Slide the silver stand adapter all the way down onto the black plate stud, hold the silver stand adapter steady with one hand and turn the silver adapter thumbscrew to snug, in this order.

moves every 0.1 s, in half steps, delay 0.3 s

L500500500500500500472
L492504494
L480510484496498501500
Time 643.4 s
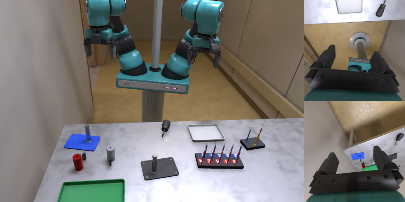C532 R452582467500600500599500488094 L556582453500600500401500513094

L458520469492494502500
L436528453490492500500
L418536439488492501500
L413538436486490501500
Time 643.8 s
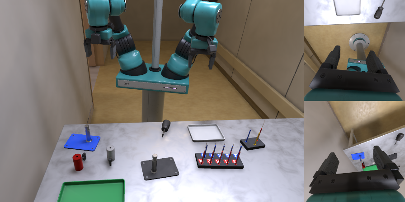C532 R452582467500600500599500488094 L553583451499600498401500512066

L411540432486490501500
L408540431486490501500
L408540431484488502500
L409540433484488500500
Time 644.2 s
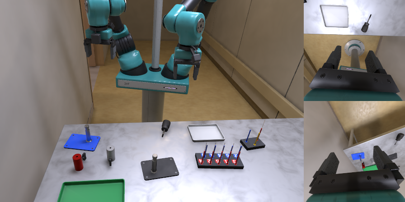C532 R452582467500600500599500488094 L535591438500599489400500505066

L408542431484490500500
L408542431484490500500
L411540432485490499500
L408540431485490499500
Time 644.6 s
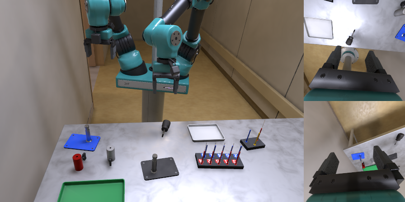C532 R452582467500600500599500488094 L515600422501598478400500497066

L410540430484490500500
L410542430484490500500
L411540432485490499500
L413542432485490497500
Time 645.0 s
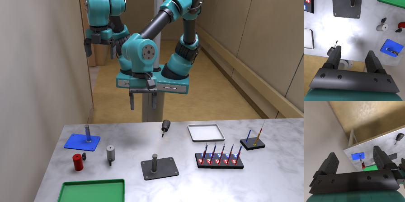C532 R452582467500600500599500488094 L496608407504595468401501489066

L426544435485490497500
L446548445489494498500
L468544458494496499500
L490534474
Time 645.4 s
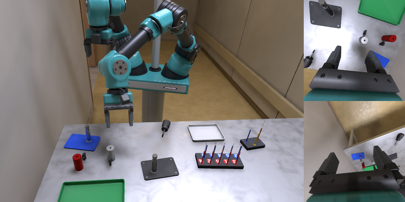C532 R452582467500600500599500488094 L477617393508591459402501481066

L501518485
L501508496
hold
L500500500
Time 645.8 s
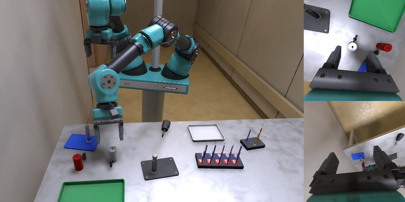C532 R452582467500600500599500488094 L471626385510589456402500478066

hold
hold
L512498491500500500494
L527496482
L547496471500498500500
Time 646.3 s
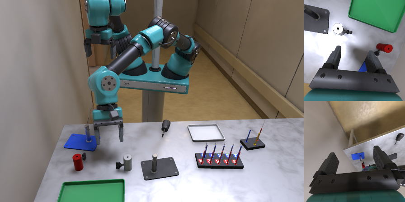C532 R452582467500600500599500488094 L471626385510589456402500478066

L559496462500498500486
L558502458500498500500
L547512463500498500500
L530524470
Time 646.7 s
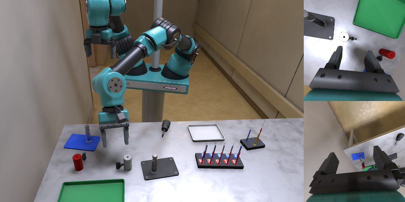C532 R452582467500600500599500488094 L479625380510589456402500478055

L515534478
L506532482
L503526487
L502514491
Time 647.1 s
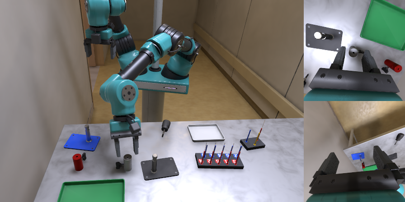C532 R452582467500600500599500488094 L487629373510589456403500477046

L501508496
hold
hold
L498500500498500500460
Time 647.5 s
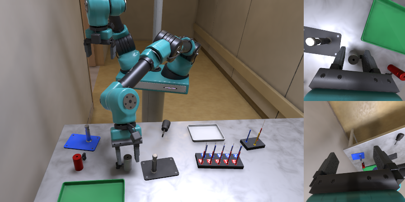C532 R452582467500600500599500488094 L488634370511589456403500477046

L498500500498500500460
L500500500500500500460
hold
hold
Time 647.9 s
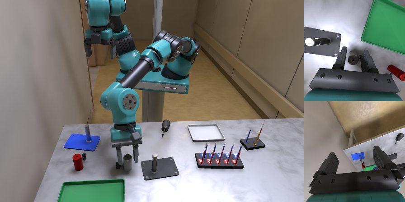C532 R452582467500600500599500488094 L488634370510589456403500477035

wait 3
R513508493502506491460 L500486500500504500500
R529516485506514480460 L502468500500510500500
R553528471510526465460 L503438497500528500500
R571534459514534452460 L505414497500546500500
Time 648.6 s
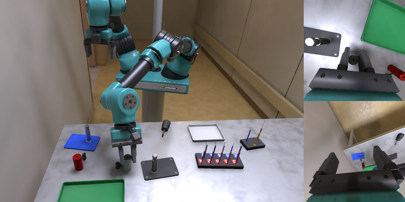C532 R452582467500600500599500488094 L488634370510589456403500477026

R575534452515538447467 L510406498500558500500
R570530449513540448500 L512414497500564500500
R568526445513542450500 L526432496502566500500
R562520441513542450500 L544450494502568500500
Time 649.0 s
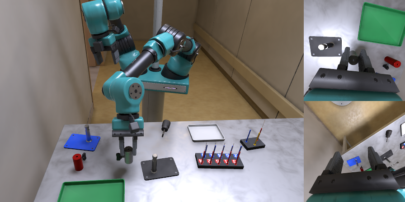C532 R462588461525597505593478470064 L489621370501589454400500497026

R560518433513544450500 L556468493500566502500
R557518425515548449500 L566486493500562502500
R553518416517552447500 L564500493500554500500
R548518407518556445500 L546508494500536500500
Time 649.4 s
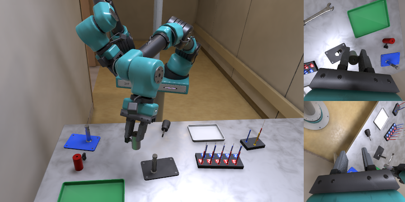C532 R477593449560580501565452441040 L494606369480589460411500545026

R538516407519556448500 L520506497502516500500
R529516403519556448500 L506504499502506498500
R522520399521558448500 L502502500
R514524400523558450500
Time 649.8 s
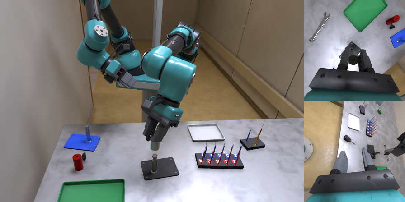C532 R489597432583553482517445418040 L507605368465589470434500575026

R507528404524556451500
R501532405524556451500
R499540406523554456500
R504550417519542465500
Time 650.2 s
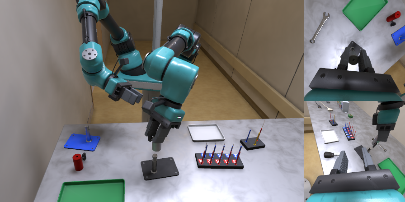C532 R495601410584527453464463414040 L507605368465589471436500577026

R513556431513528475500
R519558448505516487500
R519552467501508496500
R512538483
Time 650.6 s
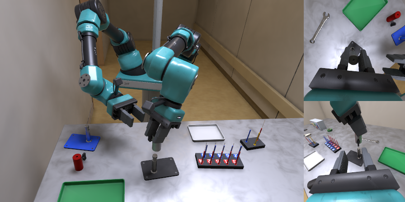C532 R496609391568513428428494431040 L507605368465589471436500577026

R506522492
R502510498
hold
hold
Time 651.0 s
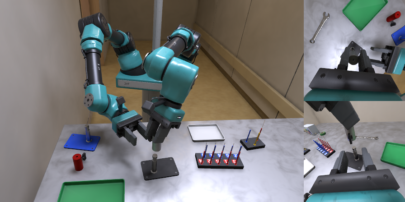C532 R500620382563511423423500436040 L507605368465589471436500577026

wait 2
L500506502
L498512502
L497518503
L497524505
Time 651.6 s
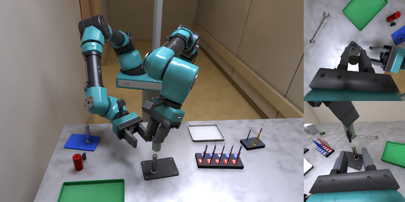C532 R500621382563511423423500437040 L507605368465589471436500577026

L499526504
L498522502
L498518500
R500502500 L500516500
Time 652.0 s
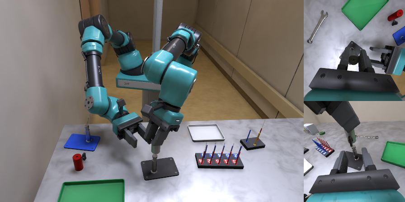C532 R500621382563511423423500437040 L507609368465589471436500577026

R503510497 L500520500
R507518496500498500500 L500522500
R513530493 L500528500
R514534491500498500500 L500530502
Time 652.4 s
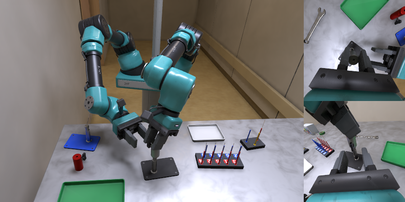C532 R500621382563511423423500437040 L507614369465589471436500577026

R516532488 L500528500
R515518486 L500522500
R516510488 L500516502
R512502489 L500508502
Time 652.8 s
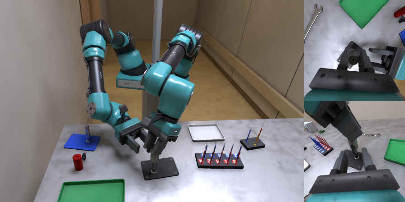C532 R502628381564511424424500436040 L507620369465589471436500577026

hold
R502500498 L500504500
hold
hold
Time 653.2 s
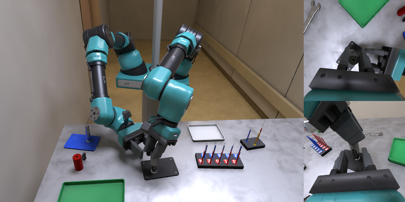C532 R505630378564511424424500435040 L506623369465589471436500577026

hold
R500500500500500500460
hold
R498502502
hold
R500500500
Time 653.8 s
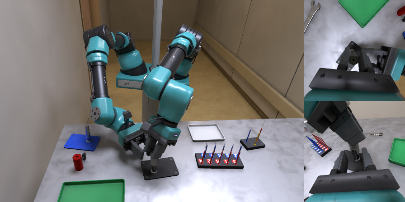C532 R505630378564511424424500435036 L506623369465589471436500577026

R500500498503500495500
R502500500519502477500
R502500500537506457500
R500500500548510442500
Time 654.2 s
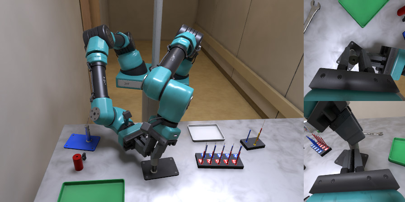C532 R505630378564511424424500435005 L507623369465589471436500577026

R500500500555512434500
R500500498558512431500
R500500498558512431500
R500500498558512431500
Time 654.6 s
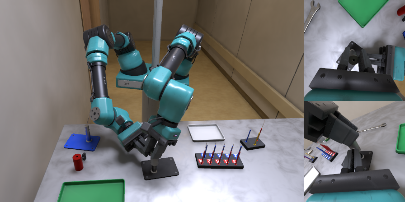C532 R505630378565511425427537443005 L507623369465589471437500577026

R498500498556514432500
R497500497555514436500
R497502497545512447500
R497502497528508469500 L502504500
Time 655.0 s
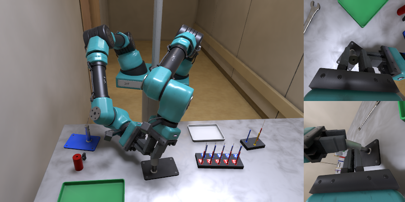C532 R506630378566511426457587475005 L506623369465589471437500578026

hold
hold
L500504500
R495502497500504500535
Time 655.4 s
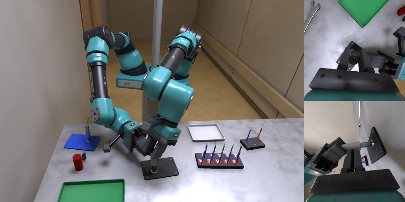C532 R506630378565510425493599507005 L506623369465589471436500577026

hold
R498502498500502502500
hold
hold
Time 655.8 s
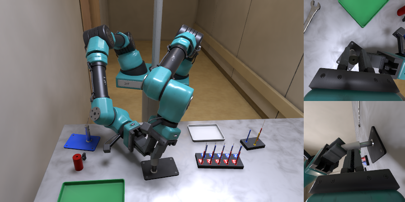C532 R505630378565510425494599508008 L507623369465589471436500577026

hold
R500500500497500505500
R500500500478496528500
R502500500455492553500
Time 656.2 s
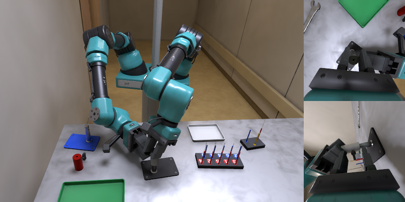C532 R505630378564511424493599508040 L507623369465589471436500577026

R500500500440488569500
R500500500435488576500
R500500500436490578500
R500500500434488579500
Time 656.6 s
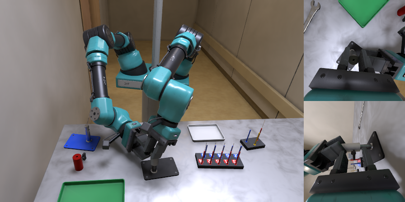C532 R505630378564511424473596491040 L507623369465589471436500577026

R500500500434488579500
R500502500432488579500
R500500500432488581500
R500500500434488579500
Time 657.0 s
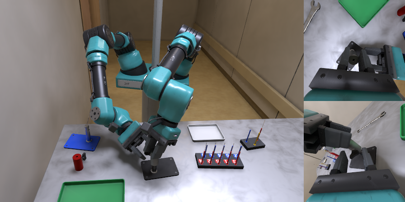C532 R505630378564511424431550448040 L507623369465589471436500577026

R500500500434488577500
R500502500432488581500
R500500500434488579500
R500498500432488579500
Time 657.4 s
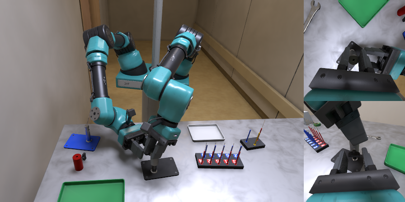C532 R505630378564511424428475435040 L507623369465589471436500577026

R500500500436488578460
R500500500440490571500
R500500500453492556500
R500502500478496528500
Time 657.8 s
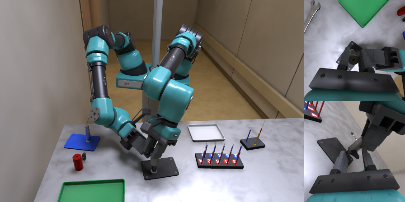C532 R505630378564510424468414461040 L507623369465589471436500577026

hold
hold
R500502498511502487500
R500502498534506459500
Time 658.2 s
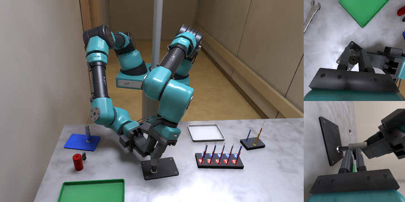C532 R505630378564511424507401492008 L507623369465589471436500577026

R500502498554510438500
R500502498565512426500
R502502498568514421500
R500502498568514423500
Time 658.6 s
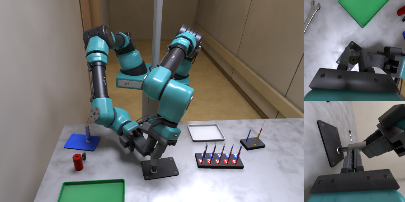C532 R505630378565510424494402482005 L507623369465589471436500577026

R500502498568512423500
R502502498570512420500
R502502498570514420500 L500504500500500500500
R502502498570514422500
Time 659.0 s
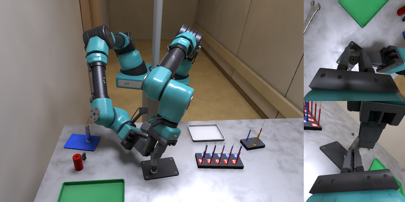C532 R505630378565510424444440444005 L507623369465589471436500577026

R502502498570512422500
R502502498570510422500
R502502498572512420500
R500502498570512420500
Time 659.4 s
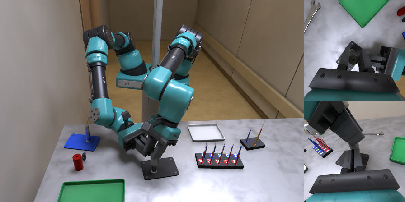C532 R505630378564510424424514437005 L507623369465589471436500577026

R500502498569512418500
R500502498565512424500
R500502498560514431500
R500502498541510456500
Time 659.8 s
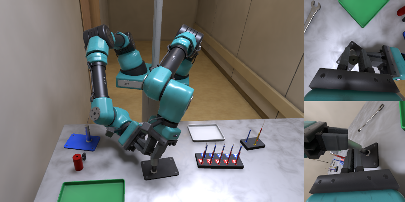C532 R505630378565511425449579467005 L507623369465589471436500577026

R500502498516506482500
hold
hold
R498504498502502502535
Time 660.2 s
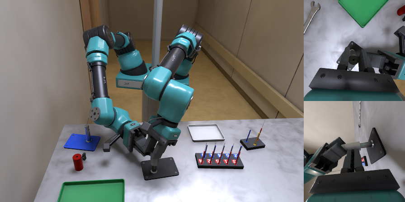C532 R506630378565510425491599506005 L507623369465589471437500578026

hold
hold
hold
R500498500500500500500
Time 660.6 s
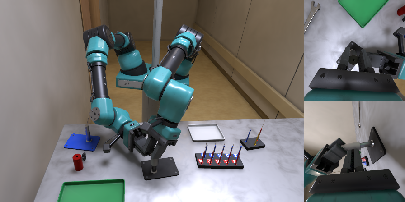C532 R506630378565510425493599508005 L507623369465589471437500577026

hold
R500500500498500502500
R502500500481496523500
R502500500460492548500
